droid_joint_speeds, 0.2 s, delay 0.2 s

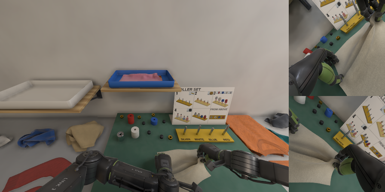R joints 83 83 -113 130 -148 44 -115, 382 -301 52, 1 1 -100, 99 15 1, 0, tips 17 44 122, 21 58 126, 4 53 124, -13 49 122, -28 51 109. L joints 53 2 -97 108 6 -100 93, 359 -104 20, 18 -1 -98, -98 13 -18, 42, tips 14 -18 124, 21 -75 125, 4 -76 125, -12 -77 122, -28 -79 109. Torso joints 468. Base. Head 0 32. Camera 110 -1 611, 85 0 -52, 0 -100 0

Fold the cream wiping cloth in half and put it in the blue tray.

[0.08, 0.05, 0.07, 0.06, 0.17, 0.07, -0.12, 1.00, 0.000, 0.000, 0.000, 0.000, 0.000, 0.000, 0.000, 0.000, 0.000, 0.000, 0.000, 0.000, 0.000, 0.000, 0.000, 0.00, 0.00, 0.00, 0.00, 0.00, 0.00, 0.00, 0.53, 0.000, 0.000, 0.000, 0.000, 0.000, 0.000, 0.000, 0.000, 0.000, 0.000, 0.000, 0.000, 0.000, 0.000, 0.000, 0.000, 0.000, 0.000, 0.00, 0.00, 0.00]
